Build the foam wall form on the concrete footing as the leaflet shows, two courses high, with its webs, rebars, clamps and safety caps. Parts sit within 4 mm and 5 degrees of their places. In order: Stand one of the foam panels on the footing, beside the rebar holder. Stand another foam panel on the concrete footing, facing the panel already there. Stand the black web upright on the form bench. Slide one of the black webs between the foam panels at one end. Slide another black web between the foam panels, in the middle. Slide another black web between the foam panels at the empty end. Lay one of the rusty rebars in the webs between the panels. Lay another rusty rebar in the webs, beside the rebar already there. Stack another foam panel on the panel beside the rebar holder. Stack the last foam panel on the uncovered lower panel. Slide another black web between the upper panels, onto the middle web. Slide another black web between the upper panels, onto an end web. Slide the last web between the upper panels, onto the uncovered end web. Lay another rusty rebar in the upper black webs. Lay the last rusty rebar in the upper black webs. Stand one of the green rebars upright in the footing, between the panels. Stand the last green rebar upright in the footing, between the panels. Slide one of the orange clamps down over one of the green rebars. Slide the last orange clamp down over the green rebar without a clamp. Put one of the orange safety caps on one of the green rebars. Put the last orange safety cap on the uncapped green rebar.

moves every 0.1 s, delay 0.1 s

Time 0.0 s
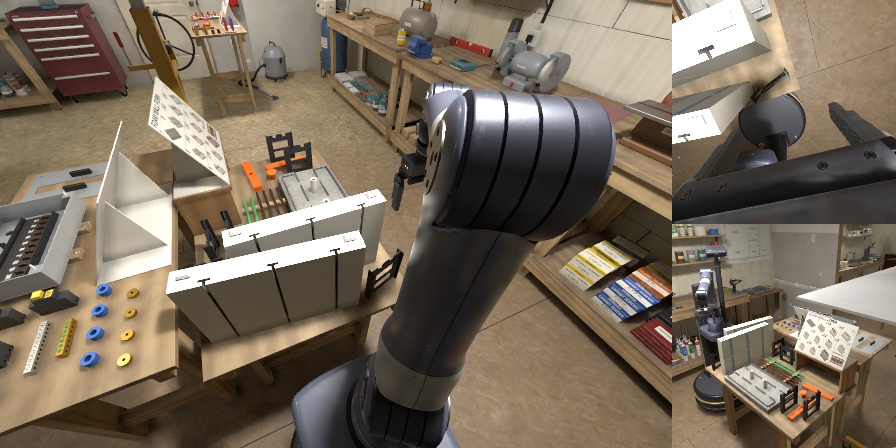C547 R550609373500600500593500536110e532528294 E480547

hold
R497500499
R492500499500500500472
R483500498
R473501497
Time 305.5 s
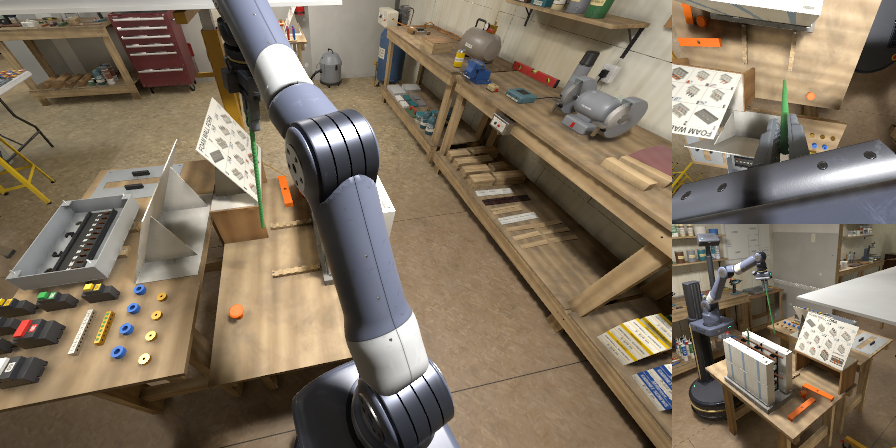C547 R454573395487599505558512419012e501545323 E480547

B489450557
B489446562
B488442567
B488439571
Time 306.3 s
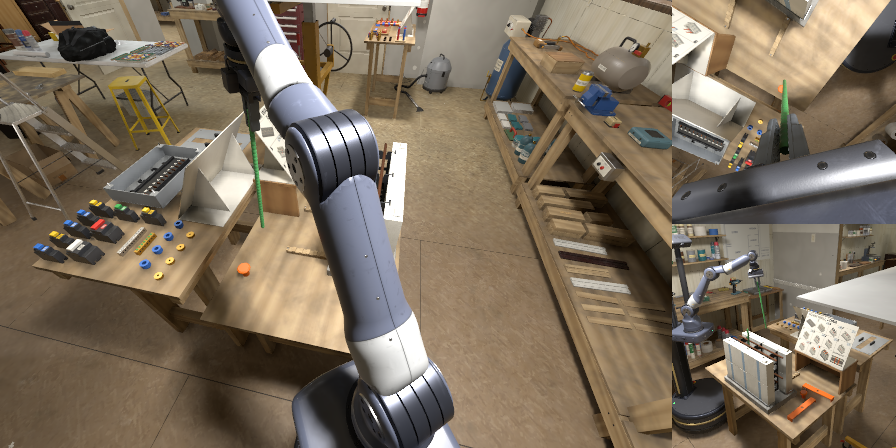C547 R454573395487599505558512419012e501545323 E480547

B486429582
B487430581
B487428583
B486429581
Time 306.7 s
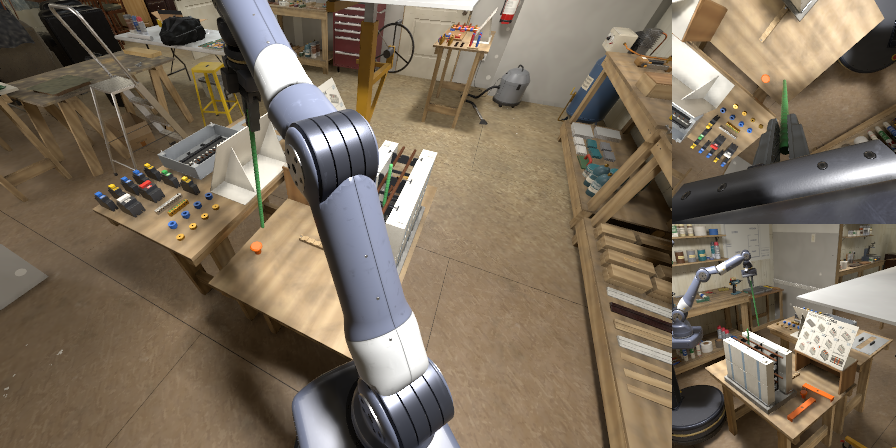C547 R454573395487599505558512419012e501545323 E480547

B486431579
B487432579
B487434576
B487436574
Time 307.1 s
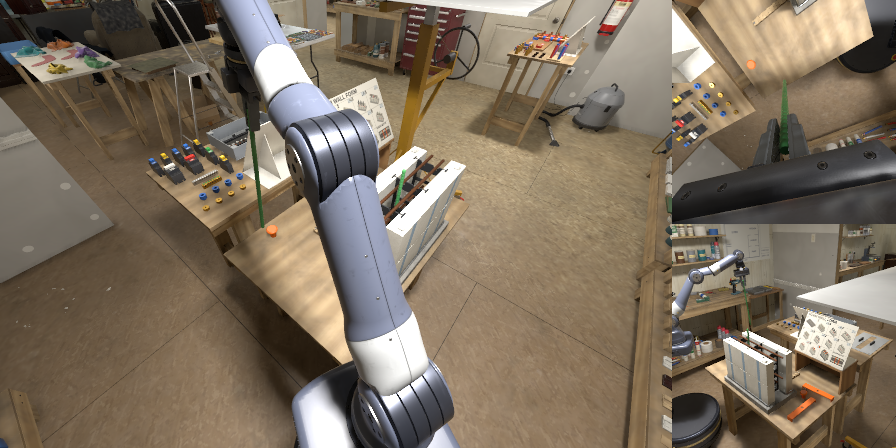C547 R454573395487599505558512419012e501545323 E480547

B488439570
B488442567
B488446563
B489450558
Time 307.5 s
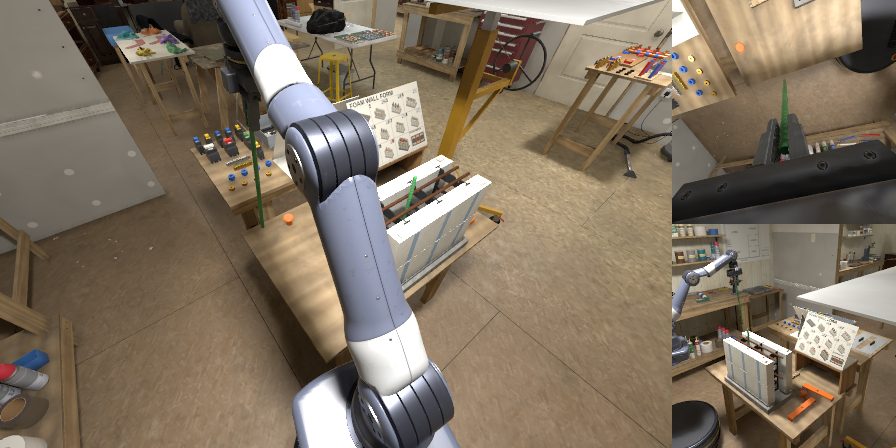C547 R454573395487599505558512419012e500545323 E480547

B490454553
B491459548
B492464542
B493469536
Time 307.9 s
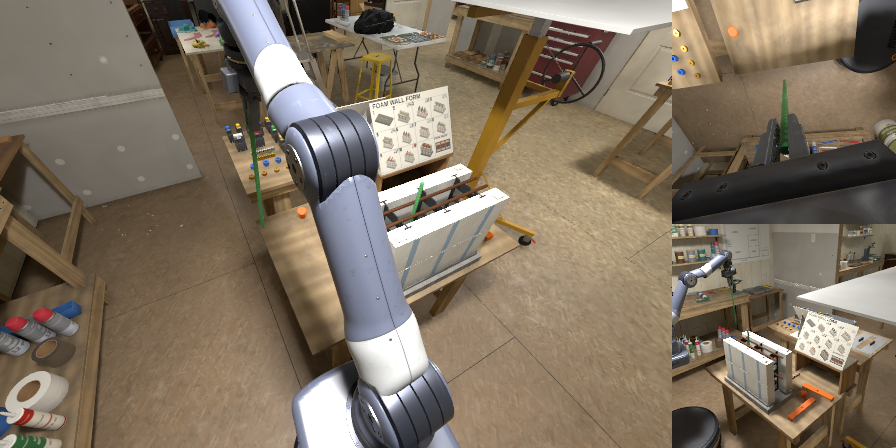C547 R454573395487599505558512419012e500545323 E480547

B494474529
B495480523
B496486517
B498492510
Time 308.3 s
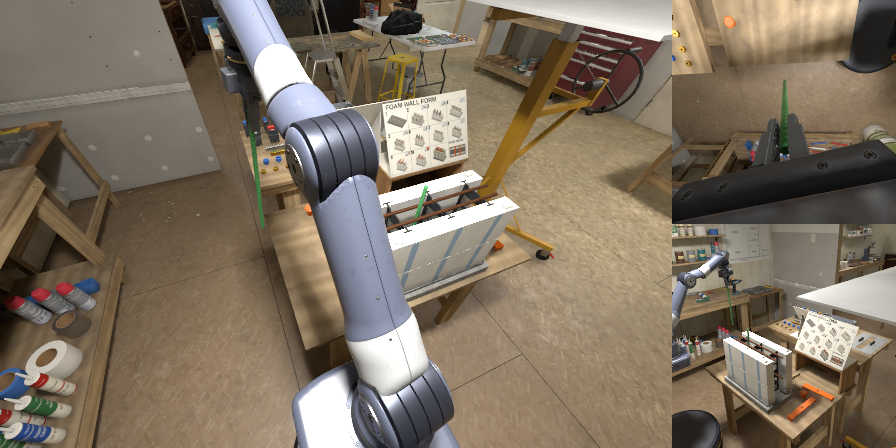C547 R454573395487599505558512419012e500545323 E480547

hold
hold
hold
hold
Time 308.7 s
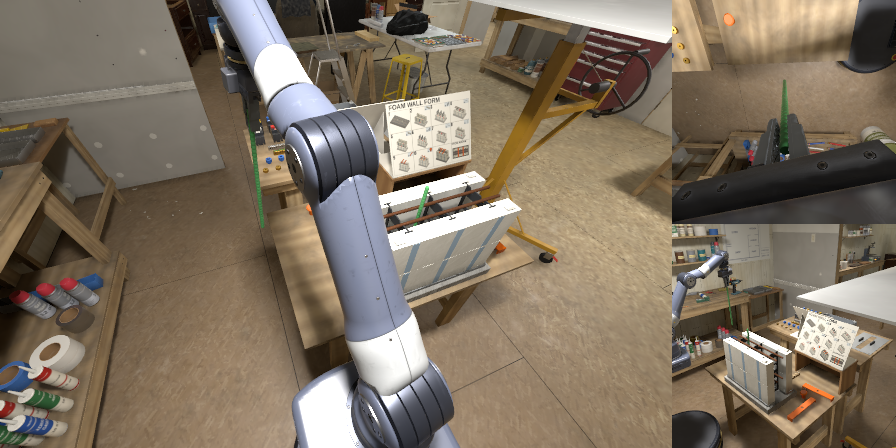C547 R454573395487599505558512419012e501545323 E480547

hold
B500498500
B501493500
B502486500
B502479500
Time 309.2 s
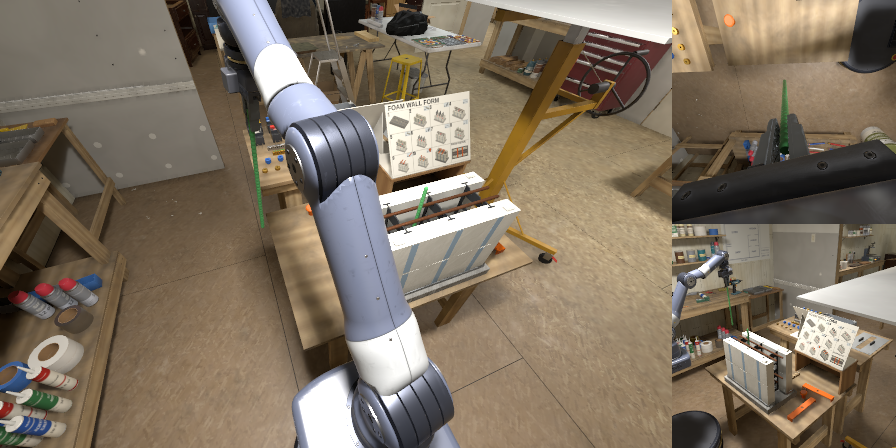C547 R454573395487599505558512419012e501545323 E480547

B503473501
B504467501
B504461500
B504455500
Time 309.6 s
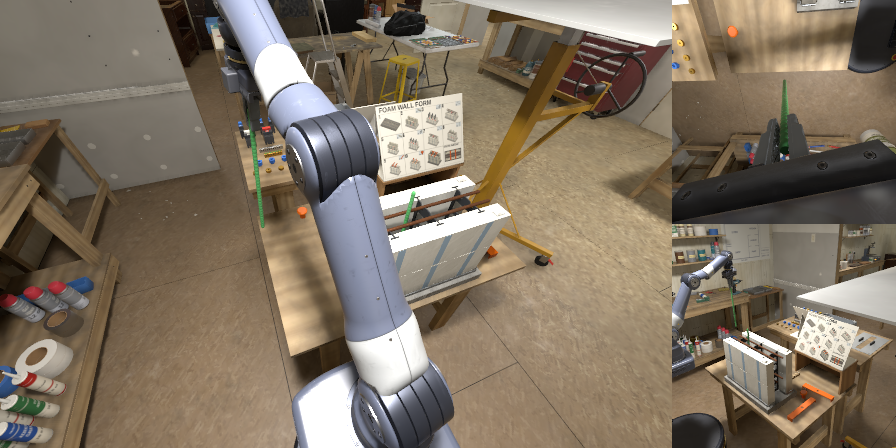C547 R454573395487599505558512419012e501545323 E480547

B505450501
B506444501
B507441500
B507437500
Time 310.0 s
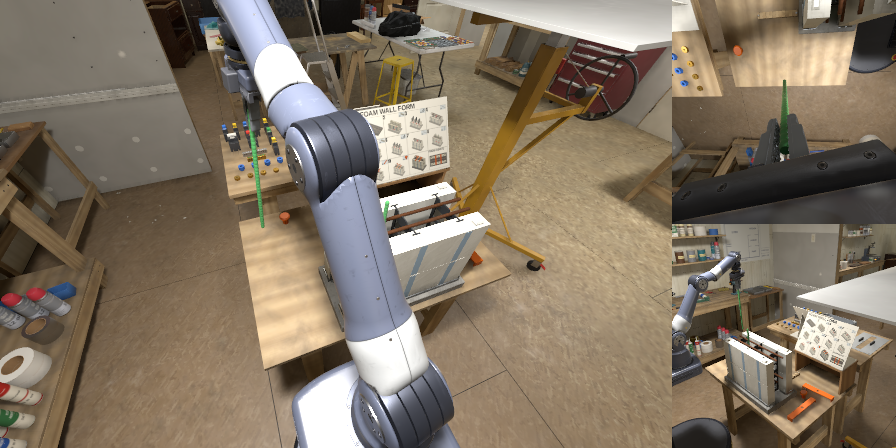C547 R454573395487599505558512419012e501545323 E480547

B507434501
B507431501
B507431500
B508430501
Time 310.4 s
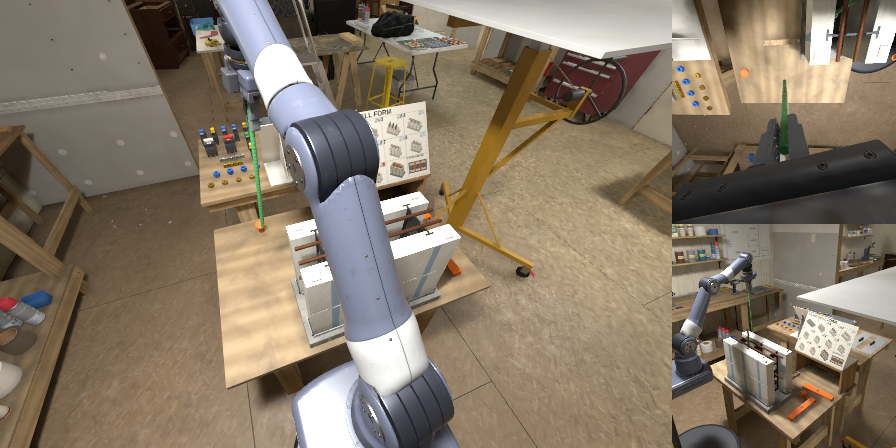C547 R454573395487599505558512419012e497545321 E480547

B508429501
B507428501
B507430501
B508431501
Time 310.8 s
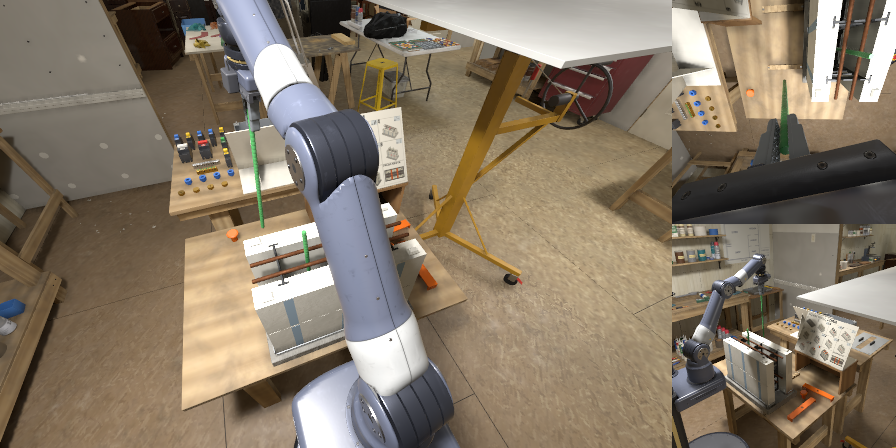C547 R454573395487599505558512419012e500545323 E480547

B507434500
B507436500
B506440501
B506444501
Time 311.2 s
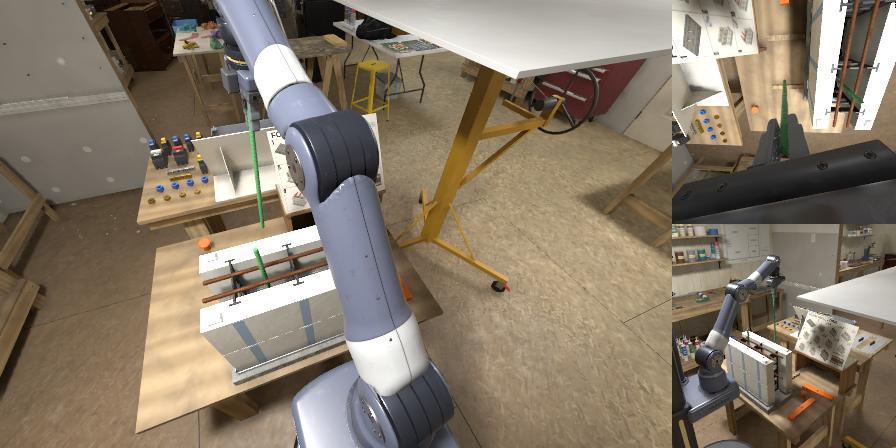C547 R454573395487599505558512419012e500545323 E480547

B505450500
B505455500
B505460501
B504465501
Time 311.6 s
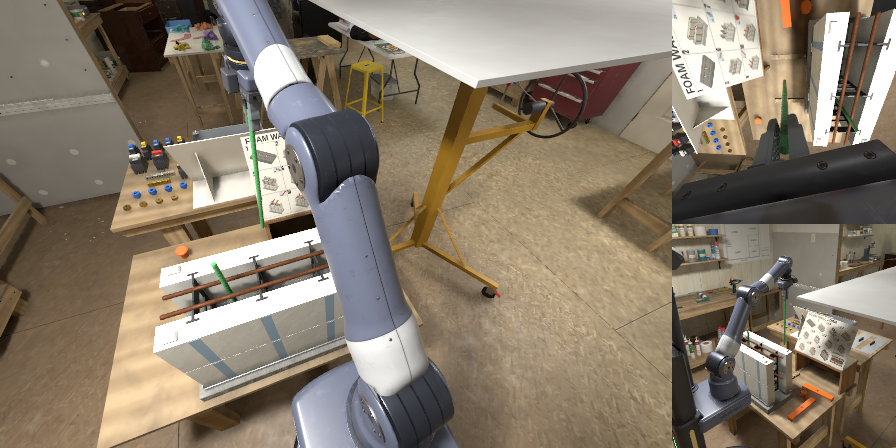C547 R454573395487599505558512419012e500545323 E480547

B503471500
B502479500
B501485500
B501492500
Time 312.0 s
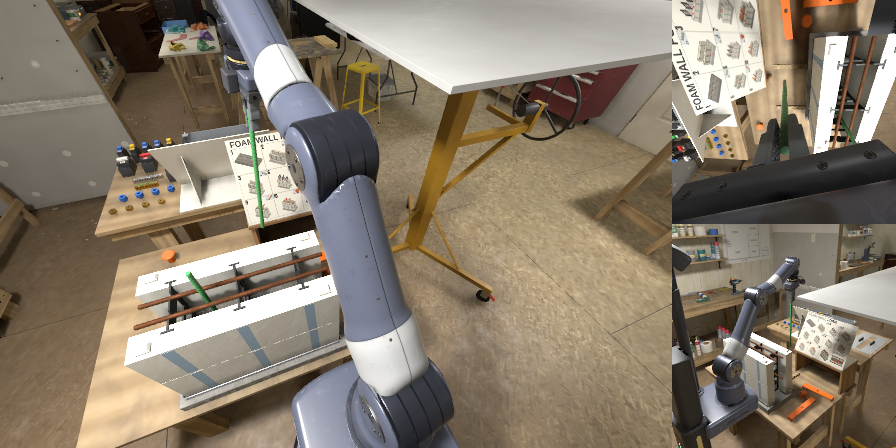C547 R454573395487599505558512419012e500545323 E480547

hold
hold
hold
hold
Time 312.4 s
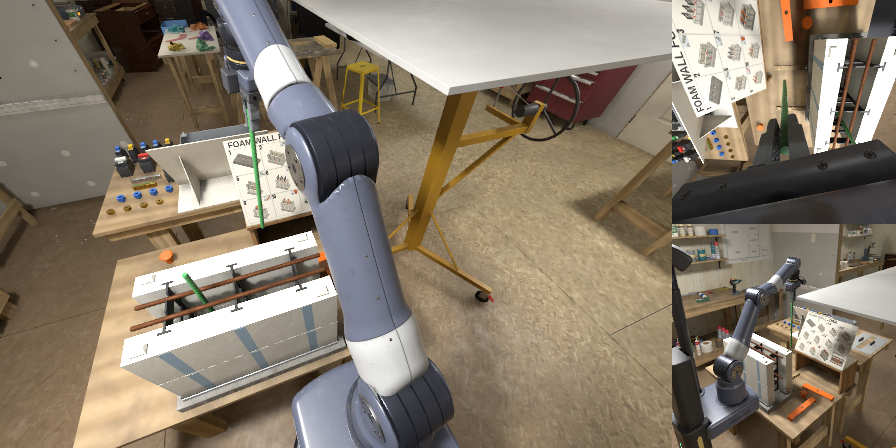C547 R454573395487599505558512419012e501545323 E480547

hold
hold
E507502
E529508
E561516
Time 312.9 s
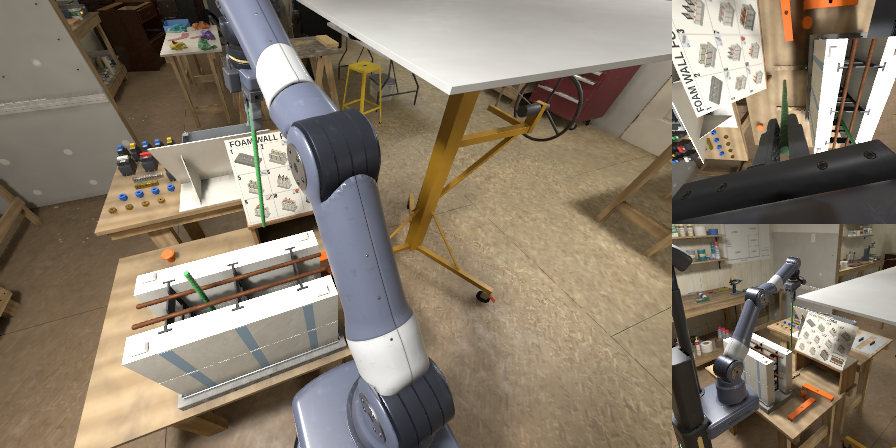C548 R460573397487599505555512417012e504545323 E482547

E589524
E603528
E597526
E572519
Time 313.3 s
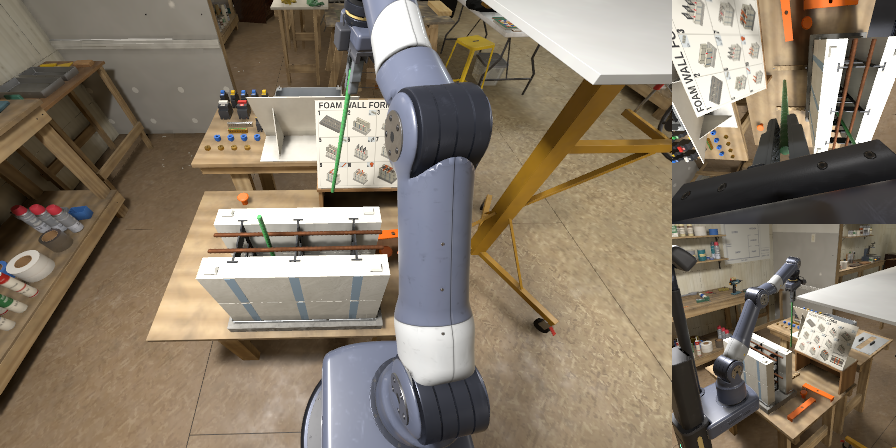C554 R528571402491599510518512402012e539543317 E505554

hold
hold
hold
hold
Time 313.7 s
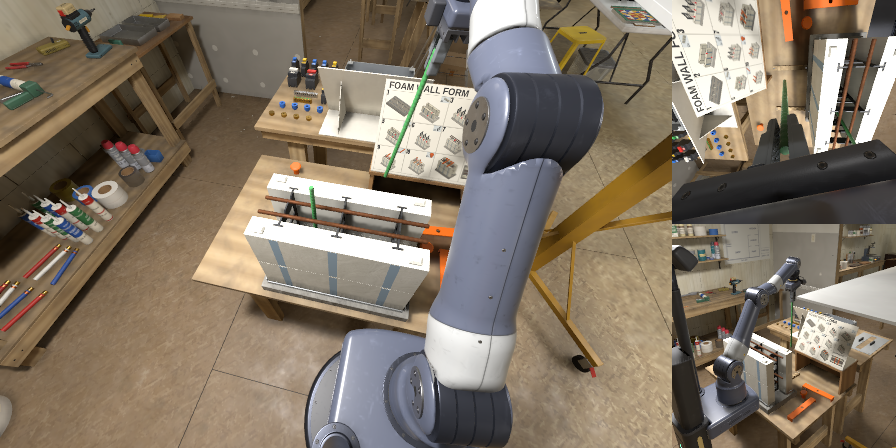C556 R551570397492599511504512401012e550542311 E513556

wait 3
R500493497
R499488494
R496482487
R492476479
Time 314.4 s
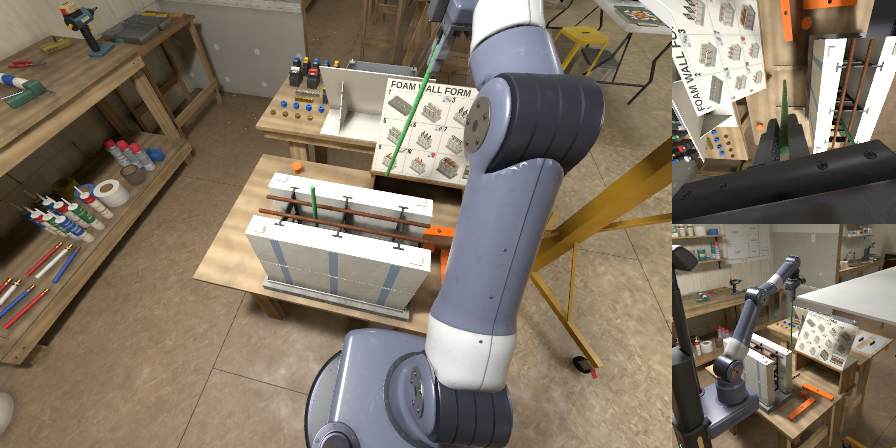C556 R550568396492599511504511401012e550542310 E513556

R488474469501500501500
R485474461
R484474456
R483476455501500501500
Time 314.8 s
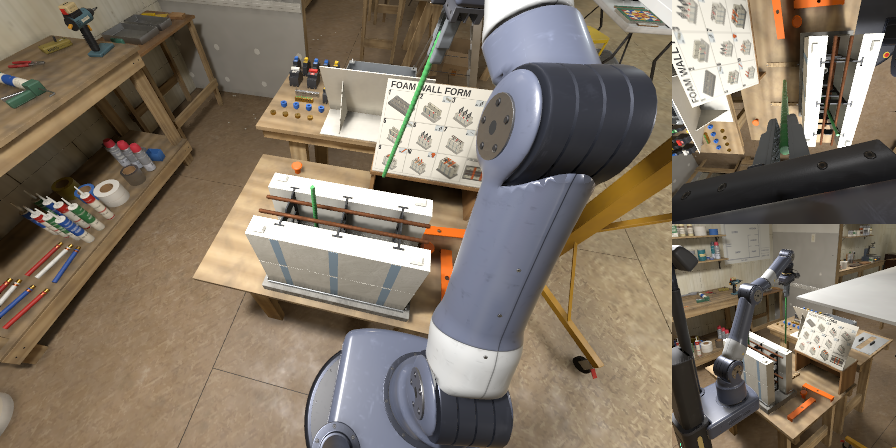C556 R545557382492599512504512401012e547532295 E513556

R482478454
R483480454
R483481454
R483483453
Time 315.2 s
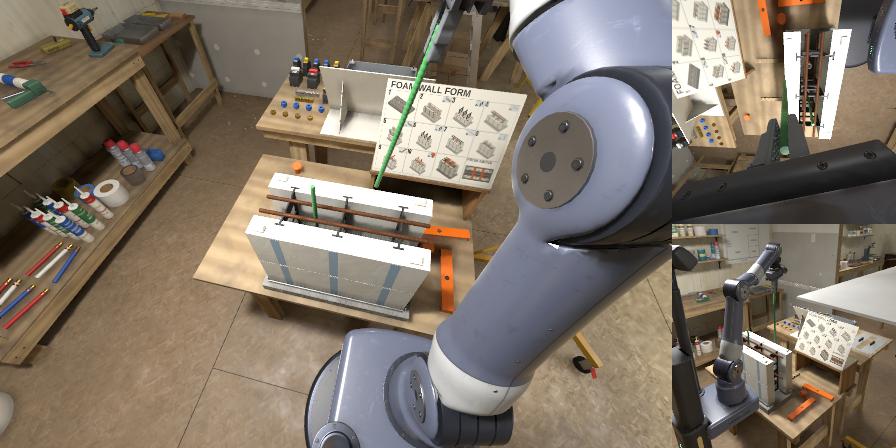C556 R537548362491599512504512401012e545525276 E513556

R485488457
R487493462
R492501473
R496508482
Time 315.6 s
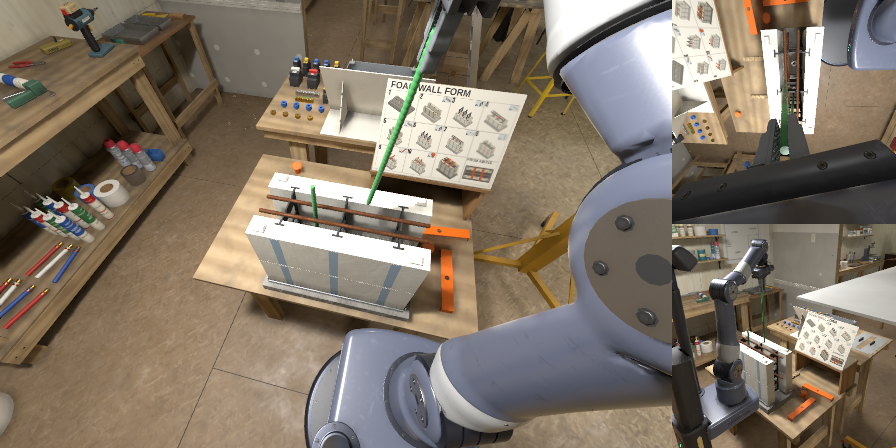C556 R530545344491599512504513401012e546523260 E513556

R501513489
R503512493
R504499496
R504486497
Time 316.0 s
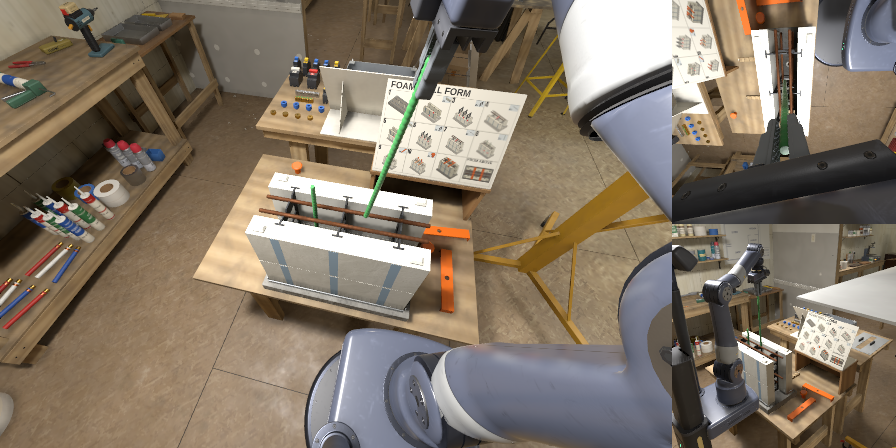C556 R530550340491599512504512401012e547523255 E513556

R503487498
R502496498
R502503499
R502507499
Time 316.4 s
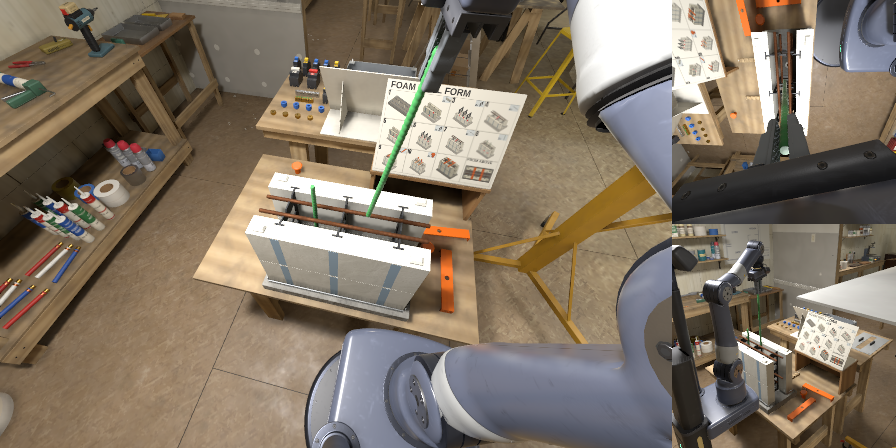C556 R531547339491599512504513401012e547523255 E513556

R501505499
hold
hold
hold
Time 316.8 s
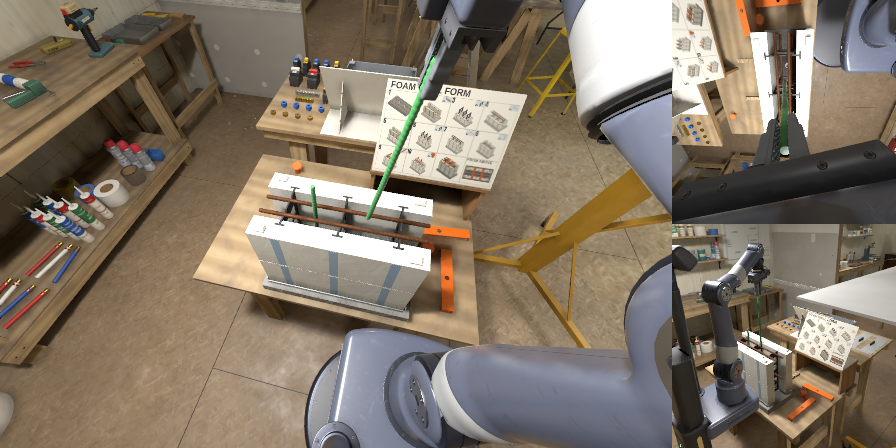C556 R531549339491599512504512401012e547523254 E513556

R502499502500500499500
R502501504500500498500
R499508507499500498500
R496516508498500499500
R494526512496500498500
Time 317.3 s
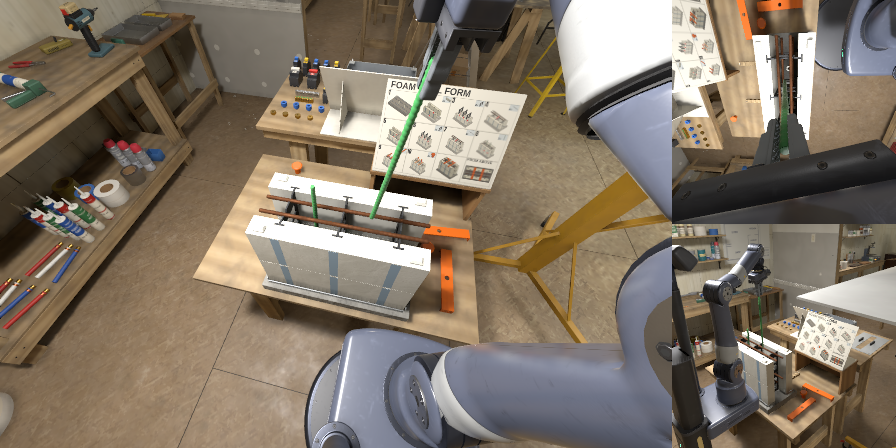C556 R531551341494599511504512401012e546523256 E513556

R492533515495500497500
R490537516494500497500
R491537515495500498500
R493533511497500498500
